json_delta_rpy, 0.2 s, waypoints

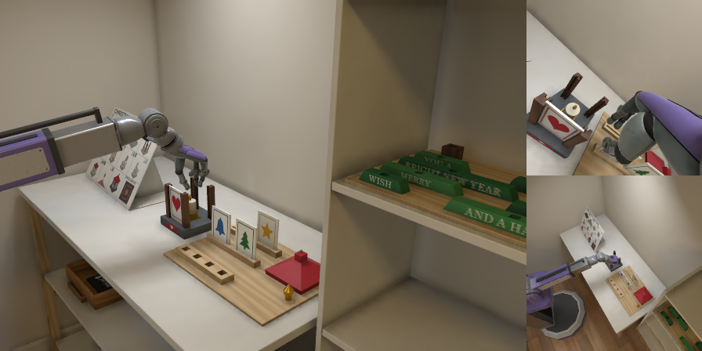R 757 78 974, 3 -7 -100, 97 25 1, 22, tips 15 29 122, 24 66 123, 6 66 123, -8 32 78, -18 32 70. Base. Camera 371 -1199 1494, 41 84 -35, 90 -43 1

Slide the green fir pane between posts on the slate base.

{"arm": {"position": {"x": 20.0, "y": -48.4, "z": -6.3}, "rotation": {"roll": 0.9, "pitch": 0.2, "yaw": 0.5}, "thumb": {"thumb_x": 0.1, "thumb_y": -0.2, "thumb_z": 0.0}, "index": {"index_x": 0.0, "index_y": 0.2, "index_z": -0.4}, "middle": {"middle_x": 0.0, "middle_y": 0.0, "middle_z": -0.1}, "ring": {"ring_x": 0.0, "ring_y": -0.1, "ring_z": -0.3}, "little": {"little_x": 0.2, "little_y": 0.1, "little_z": 0.3}}, "base": {"forward": 0.0, "left": 0.3, "turn_left": 0.0}}
